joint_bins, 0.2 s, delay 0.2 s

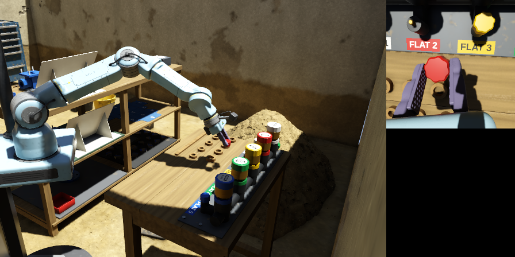R joints -17 66 -55 75 -105 -38 -8, 767 -166 119, 47 -31 -82, -54 -84 2, 31. Torso joints 583. Base. Camera 341 -1201 674, 25 88 -41, 97 -26 3

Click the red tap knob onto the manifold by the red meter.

137 146 116 88 117 109 184 79 128 128 128 128
